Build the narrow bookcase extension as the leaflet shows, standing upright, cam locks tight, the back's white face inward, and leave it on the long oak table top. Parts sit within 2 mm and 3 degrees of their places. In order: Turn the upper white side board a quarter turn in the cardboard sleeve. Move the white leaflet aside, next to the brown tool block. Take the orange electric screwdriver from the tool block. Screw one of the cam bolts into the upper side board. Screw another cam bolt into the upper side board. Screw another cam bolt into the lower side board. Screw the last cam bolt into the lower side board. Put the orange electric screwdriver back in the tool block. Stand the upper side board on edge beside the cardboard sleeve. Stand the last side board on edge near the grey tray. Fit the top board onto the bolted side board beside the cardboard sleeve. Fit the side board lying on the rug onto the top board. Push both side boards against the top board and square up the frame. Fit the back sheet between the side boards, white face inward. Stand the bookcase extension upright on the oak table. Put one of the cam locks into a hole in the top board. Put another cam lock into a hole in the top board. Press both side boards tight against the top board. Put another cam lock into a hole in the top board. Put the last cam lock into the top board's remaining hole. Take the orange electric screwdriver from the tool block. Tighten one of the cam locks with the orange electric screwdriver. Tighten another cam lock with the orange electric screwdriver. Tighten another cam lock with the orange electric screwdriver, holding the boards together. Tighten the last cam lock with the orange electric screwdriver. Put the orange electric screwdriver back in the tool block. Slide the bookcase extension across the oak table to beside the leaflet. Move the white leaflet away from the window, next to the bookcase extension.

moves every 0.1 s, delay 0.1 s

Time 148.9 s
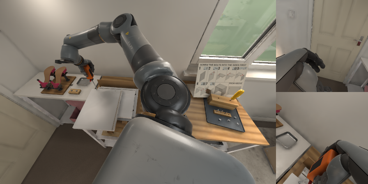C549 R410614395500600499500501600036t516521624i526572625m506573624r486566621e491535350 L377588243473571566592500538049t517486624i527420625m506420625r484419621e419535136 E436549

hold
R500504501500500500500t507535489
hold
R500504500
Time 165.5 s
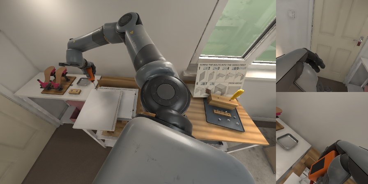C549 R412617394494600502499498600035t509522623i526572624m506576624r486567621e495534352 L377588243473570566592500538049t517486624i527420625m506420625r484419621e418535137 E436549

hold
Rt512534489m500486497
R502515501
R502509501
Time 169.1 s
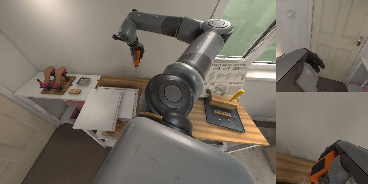C549 R502591407499600502551499586035t505523622i526571625m506577625r486568621e563535337 L377588243473571565592500538049t517486624i527420625m506420625r484419621e419535135 E436549

R553502508500510500500
R552501508500510499500e518507481
R552502509500509499500e516507482
R552503508500509500500e512496483
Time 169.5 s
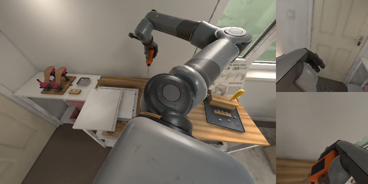C549 R525592411500600502563499578035t505523622i526571625m506577625r486568621e572538328 L377588243473571566592500538049t517486624i527420625m506420625r484419621e419535136 E436549

R552503508500509500500e509485483
R548502507500508500500e505484487
R542501507500507500500e502487492
R533501505500506500500e501490494
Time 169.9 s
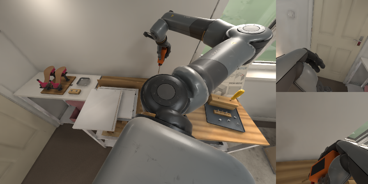C549 R547593414500600502572499569035t505523622i526571625m506577625r486568621e576534321 L377588243473571565592500538049t517486624i527420625m506420625r484419621e419535135 E436549

R525501504500505499500e499490497
R516501502500503499500e499491497
R507500501
hold
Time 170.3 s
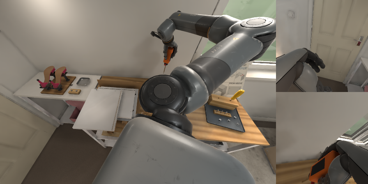C549 R557593416500600502576499565035t505523622i526571625m506577625r486568621e576530320 L377588243473571565592500538049t517486624i527420625m506420625r484419621e419535135 E436549

hold
hold
Rm500486496
hold
R499500499
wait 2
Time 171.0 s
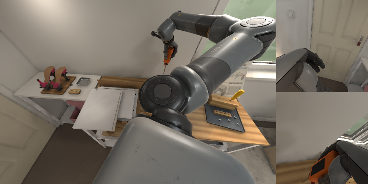C549 R557593416500600502576499565035t505523622i526571625m506577625r486568621e576530320 L377588243473571565592500538049t517486624i527420625m506420625r484419621e419535135 E436549

R500500500
hold
hold
B500500494
B500500482
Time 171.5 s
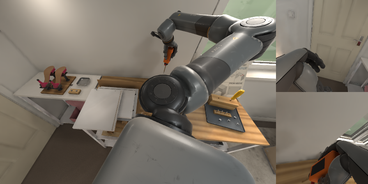C549 R557593416500600502576499565035t505523622i526571625m506577625r486568621e576530320 L377588243473571565592500538049t517486624i527420625m506420625r484419621e419535135 E436549

B500500467
R502500499 L501501501 B500500454
R503501500 B500500445
L501501501 B500500437
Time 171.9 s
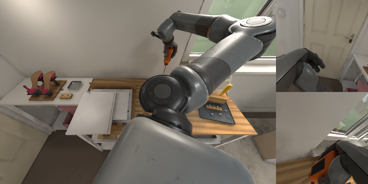C549 R557593416501600502576498565035t505523622i526571625m506577625r486568621e574530321 L377588243473571566593500538049t517486624i527420625m506420625r484419621e421535134 E436549

R501500499 B500500431
L500501500 B500500426
R501499499 B500500423
R501500499500501500500 B500500423
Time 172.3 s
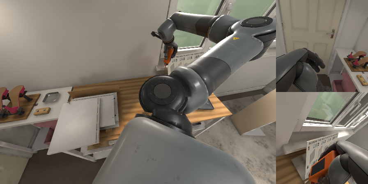C549 R557594416500600502576499565035t505523622i526571625m506577625r486568621e573530321 L377588243473571565592500538049t517486624i527420625m506420625r484419621e421535133 E436549

R501500499 B500500426
B500500431
R499499499 B500500438
B500500447
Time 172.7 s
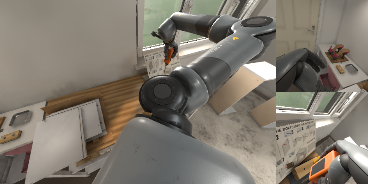C549 R558594416500600502577499564035t505523622i526571625m506577625r486568621e574530321 L377588243473571565592500538049t517486624i527420625m506420625r484419621e420535133 E436549

R498499499t510532490 B500500458
L499502498 B500500469
R498499500 B500500482
hold
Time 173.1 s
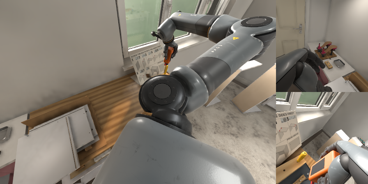C549 R557594416500600502577499564035t506522622i526571625m506577625r486567621e575530320 L377588243473571565592500538049t517486624i527420625m506420625r484419621e419535135 E436549

R498499499500499500500 L499501498
R498500499
hold
hold
